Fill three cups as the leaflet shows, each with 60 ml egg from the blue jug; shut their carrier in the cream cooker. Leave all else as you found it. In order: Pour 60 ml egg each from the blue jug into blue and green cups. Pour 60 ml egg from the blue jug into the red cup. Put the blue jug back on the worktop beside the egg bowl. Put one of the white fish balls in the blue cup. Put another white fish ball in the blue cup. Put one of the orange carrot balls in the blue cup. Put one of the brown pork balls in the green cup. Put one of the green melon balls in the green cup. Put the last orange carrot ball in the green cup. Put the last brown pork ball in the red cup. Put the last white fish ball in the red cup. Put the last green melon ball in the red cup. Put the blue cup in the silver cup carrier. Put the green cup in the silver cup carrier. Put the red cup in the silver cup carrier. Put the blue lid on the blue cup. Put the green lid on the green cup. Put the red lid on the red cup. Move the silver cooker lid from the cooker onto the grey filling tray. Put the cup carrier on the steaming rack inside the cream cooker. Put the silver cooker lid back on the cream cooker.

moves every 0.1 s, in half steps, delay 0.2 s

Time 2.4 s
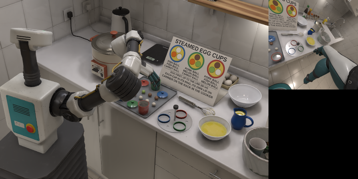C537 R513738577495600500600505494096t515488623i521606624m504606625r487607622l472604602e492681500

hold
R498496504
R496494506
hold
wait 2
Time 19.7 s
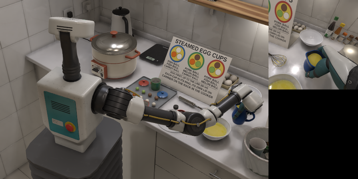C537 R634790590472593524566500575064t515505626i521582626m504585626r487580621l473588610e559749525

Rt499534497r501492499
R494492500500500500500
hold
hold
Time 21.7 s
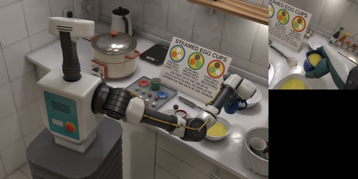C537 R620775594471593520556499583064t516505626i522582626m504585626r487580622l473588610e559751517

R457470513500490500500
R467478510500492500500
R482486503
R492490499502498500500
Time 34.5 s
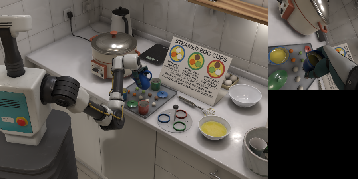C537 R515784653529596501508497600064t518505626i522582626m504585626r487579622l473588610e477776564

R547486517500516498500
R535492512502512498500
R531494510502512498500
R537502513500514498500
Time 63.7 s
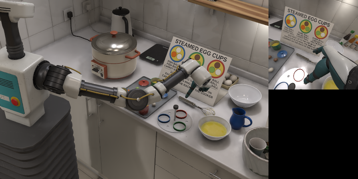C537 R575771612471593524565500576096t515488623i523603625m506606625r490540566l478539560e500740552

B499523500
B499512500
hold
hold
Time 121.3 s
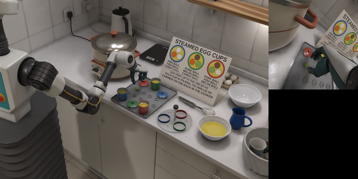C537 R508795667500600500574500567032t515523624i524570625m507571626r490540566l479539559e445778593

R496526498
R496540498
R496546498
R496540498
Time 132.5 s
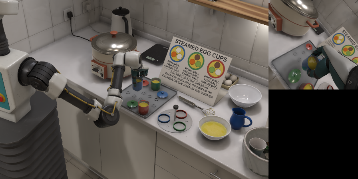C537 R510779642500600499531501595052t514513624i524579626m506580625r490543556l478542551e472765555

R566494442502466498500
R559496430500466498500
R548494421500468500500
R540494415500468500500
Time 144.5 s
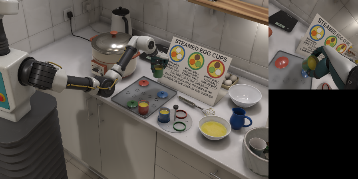C537 R537773663500600500582500558052t515513624i524579626m507580626r490543556l478542551e464757599

R522496417500534500500
R522496419498534502500
R522496417498534502500
R522494417500532500500
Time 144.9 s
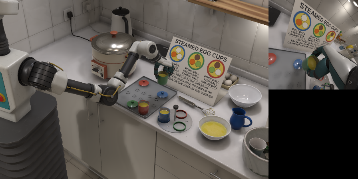C537 R543773646500600501593500537052t515513624i524579626m506580626r490543556l478542551e468761587

R520494415500532500500
R520494417500534500500
R522496417498534500500
R522496417498534500500
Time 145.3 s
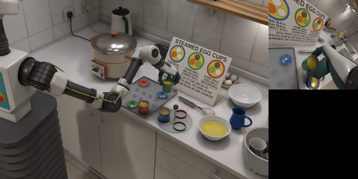C537 R548773628500600501599500513052t515513624i524579626m506580626r490543556l478542551e473761573

R522496417500534500500
R522494417500532500500
R522494415500532500500
R519496423500530500500
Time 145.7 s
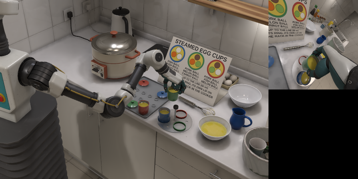C537 R553773611500600500599500488052t515513624i524579626m506580626r490543556l478542551e477758560

R517498431498528500500
R512508445498524500500
R509520457500518500500
R506536472500510500500
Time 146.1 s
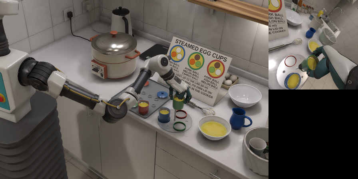C537 R558773594500600500594500466052t515513624i524579626m506580626r490543556l478542551e480752548

R501544486500506500500
R496546496
R496546498
R498544500
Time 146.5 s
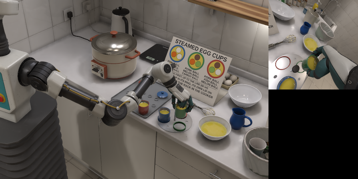C537 R560781588500600501590501457052t515513624i524579626m506580626r490543556l478542551e479751544

R498542500
R496536500
R496528500
R496514500
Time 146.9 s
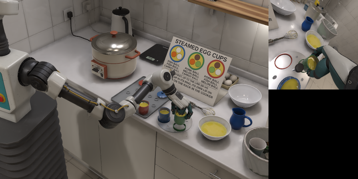C537 R560791588499600500590501457052t515513624i524579626m506580626r490543556l478542551e477756545

hold
hold
hold
hold
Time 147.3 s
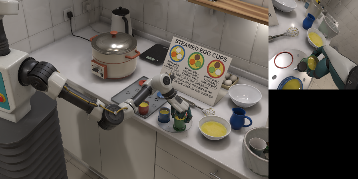C537 R560796587499600500590501457052t515513624i524579626m506580626r490543556l478542551e476758545

hold
hold
hold
R498496502
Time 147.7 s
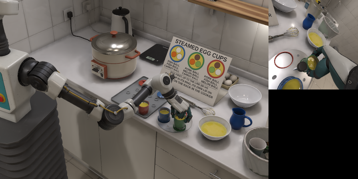C537 R560796587500600500590501457052t515513624i524579626m506580626r490543556l478542551e476758545

R500500502
R500504502498500500500
R498506500
R498504500
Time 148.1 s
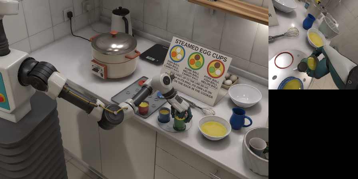C537 R561796588500600500590501457052t515513624i524579626m506580626r490543556l478542551e476759546

R498504500500500498500
R496506500
R496506498
R498504498
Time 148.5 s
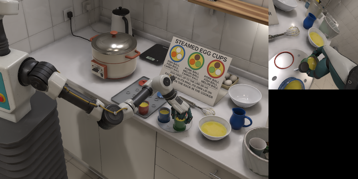C537 R561798588500600500590500457052t515513624i524579626m506580626r490543556l478542551e475760547

R498500500
R498496500
R496496500
hold
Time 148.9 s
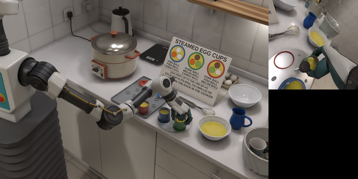C537 R561800588500600500590500457052t515513624i524579626m506580626r490543556l478542551e474761547

hold
hold
hold
Rt502523496i498489498m500488497
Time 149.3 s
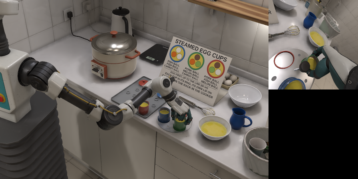C537 R561800588500600500590500457052t515513624i524579626m506580626r490543556l478542551e475760547

Rt501511499i499495499m500494499
Rt500499500i501500500m500501500
Rt500498500i501502500m500502500
Rt500496500i500504500m500504500
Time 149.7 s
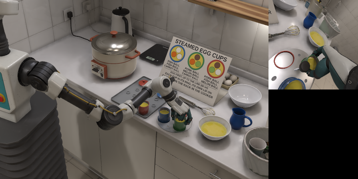C537 R561800588500600500590500457052t515513624i524579625m506580626r490543556l478542551e475760547

Rt500490500i499512500m500511500r500498502l500499502
Rt500491500i499510500m500509500r500499504l500499503
Rt500495500i500505500r500497505l501498505
Rr500499506l501499503
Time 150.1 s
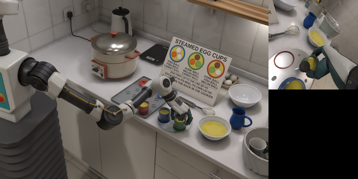C537 R561800588500600500590500457064t515507625i524586626m506586626r490542556l478542551e474760547

R498482500t500501500l501498503
R498458500r500501503l501499503
R498430502r500500502
R496410504500498500500r500500502l500500502
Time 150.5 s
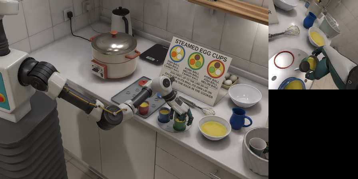C537 R561799588500600500590500457074t515502625i524591626m506591626r490540563l479540556e475760547

R491418521500492500500
R483440549500484500500
R473468574500478502500
R468486592500472502500
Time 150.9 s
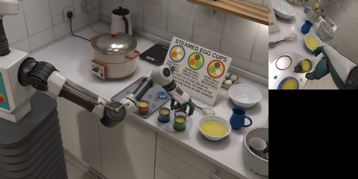C537 R560783590501600500591499459074t515503625i524591626m506591626r490540566l479539559e478754546

R455496595500468500500
R442498586500466500500
R425496565500466500500
R409496542502466500500
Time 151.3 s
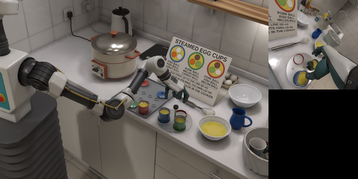C537 R554779608500600500598500478074t515503625i524591626m506591626r490540566l479539559e475760559

R398496521502468500500
R393496507500470500500
R398504501500472502500
R408514500500476502500
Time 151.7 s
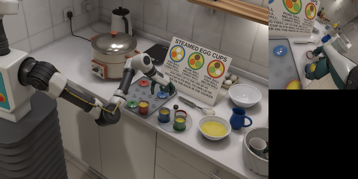C537 R536779618501600500600499502074t515503625i524591626m506591626r490540566l479539559e471766555

R432526501500482502500
R464536502500490502500
R486532501
hold
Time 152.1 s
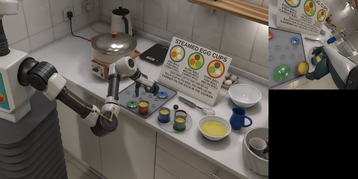C537 R517782618501600500598499520074t515503625i524591626m506591626r490540566l479539559e468767543

hold
hold
hold
hold
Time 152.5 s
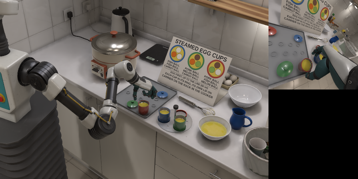C537 R516787618500600500598500521074t515503625i524591626m506591626r490540566l479539559e466769541

R500498504
hold
hold
R498500502
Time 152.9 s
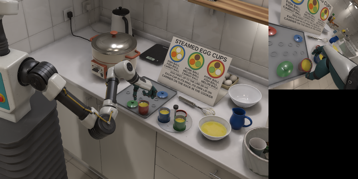C537 R516787618500600500598500521074t515503625i524591626m506591626r490540566l479539559e466769542

R498512502
R498528502
R496542500
R496546500
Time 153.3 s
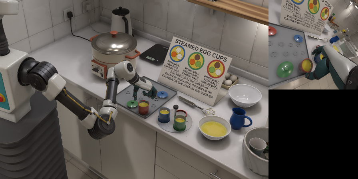C537 R516788618500600500598500521074t515503625i524591626m506591626r490540566l479539559e465770542

R498540500
R498528502
R498514502
hold
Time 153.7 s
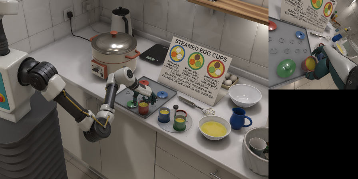C537 R516797618500600500598500521074t515503625i524591626m506591626r490540566l479539559e461775542

R498498500
hold
Rt500505500i500495500m500494500
Rt500511500i500489500m500488500
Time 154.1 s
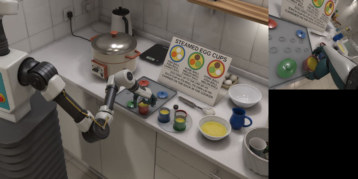C537 R516800618500600500598500521074t515503625i524591626m506591626r490540566l479539559e459776542

Rt500511500i500489500m500488500
Rt500510500i500495500m500495500
Rt500498500
Rt501508499i499496499m500495498r500500499l500500499
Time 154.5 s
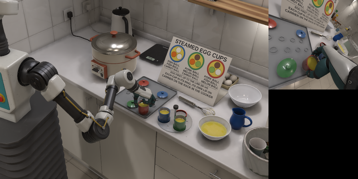C537 R516800618500600500598500521055t515511625i524581626m506581626r490540566l479539559e459776542

Rt501518498i499491499m500490498r500500497l501500497
Rt502526495i499488498m500487496
R498494502m500488497r500500497l501501497
R498484502t501527495i499486498m500485497r500500497
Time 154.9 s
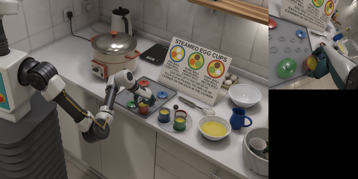C537 R516800618500600500598500521053t515512624i524579625m506580625r490540564l479539558e459776542

R498472502l500500498
R498462500r500500497l500500498
R496458500
R496462500t501525495i498488498m499486496r500501497l500501498
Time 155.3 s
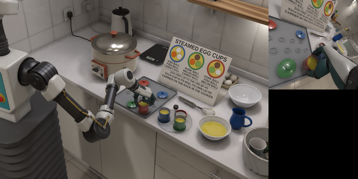C537 R516797618500600500598500521051t515513624i524578625m507579625r490540561l479540555e461775542

R498472502
R498484502t501524496m499487497l500501498
R498492502i499489498r500501499
Ri499487498m500486497l500501499
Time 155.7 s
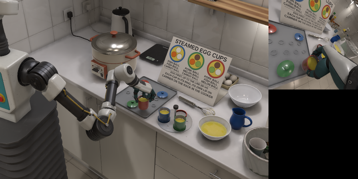C537 R516791618500600500598500521051t515512624i524578625m506579625r490541558l479540552e464771542

Rr499501499
R498492500
R498478500
R498460502
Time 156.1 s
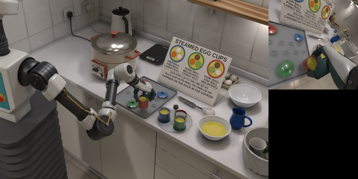C537 R516790618500600500598500521051t515512624i524578625m506579625r490542557l478542551e464771542

R500442502
R504432504
R514436507
R527450510
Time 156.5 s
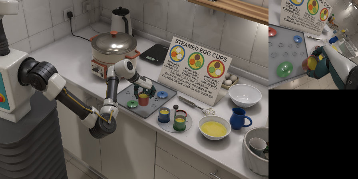C537 R516783618500600500598500521051t515512624i524578625m506579625r490542556l478542551e468767542

R549468517
R567482523
R580492528
R590496530
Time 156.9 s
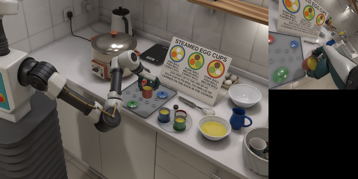C537 R523773620500600500598500521051t515512624i524578625m506579625r490542556l478542551e473763548

R590498528
R587496520
R580496501
R569494481
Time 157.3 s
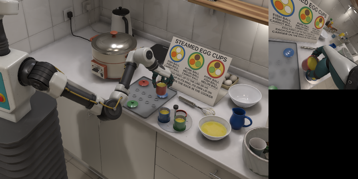C537 R541773626499600500598501521051t515512624i524578625m506579625r490542556l478542551e473763565

R559494454
R552496437
R540506439
R527518452
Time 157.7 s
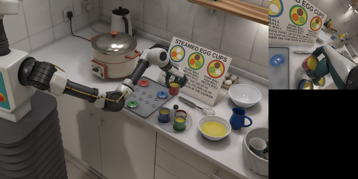C537 R557773623499600500598501522051t515512624i524578625m506579625r490542556l478542551e477756570

R516532467
R507542480
R501548492
R498546498
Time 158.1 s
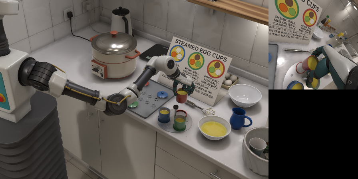C537 R565777613500600500598500521051t515512624i524578625m506579625r490542556l478542551e479754561

R496546500
R496546498
R496536498
R496530500
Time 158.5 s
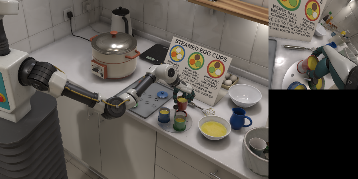C537 R565789612500600500598500521051t515512624i524578625m506579625r490542556l478542551e477758559

R496514500
hold
hold
hold
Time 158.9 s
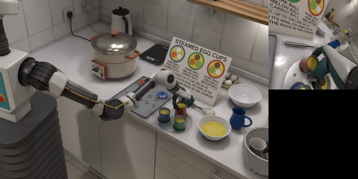C537 R565796612500600500598500521051t515512624i524578625m506579625r490542556l478542551e475760560

hold
R496494498
R496492498
hold
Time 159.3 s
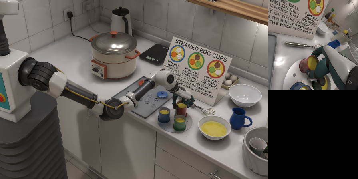C537 R565796612500600500598500521051t515512624i524578625m506579625r490542556l478542551e475760560

R496494498
hold
hold
hold
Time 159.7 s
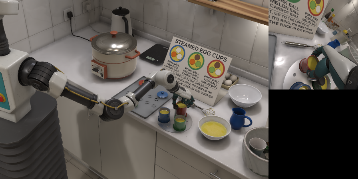C537 R565796611500600500598500521051t515512624i524578625m506579625r490542556l478542551e476760559

hold
hold
hold
R498496500
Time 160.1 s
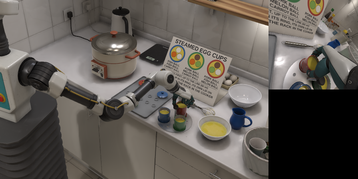C537 R565796611500600500598500521051t515512624i524578625m506579625r490542556l478542551e476760559

R498502502
R496504502
R496506500
R496506498
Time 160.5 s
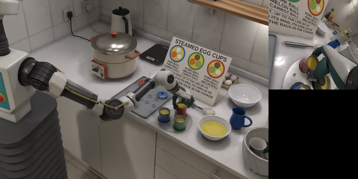C537 R565796612500600500598500521051t515512624i524578625m506579625r490542556l478542551e475760560

R496506498
R496504500
R496504500
R498502500
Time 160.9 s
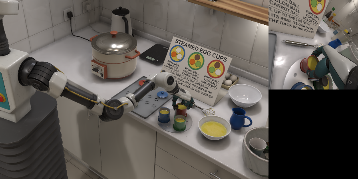C537 R565799611500600500598500521051t515512624i524578625m506579625r490542556l478542551e475761560

hold
R496494498
hold
hold
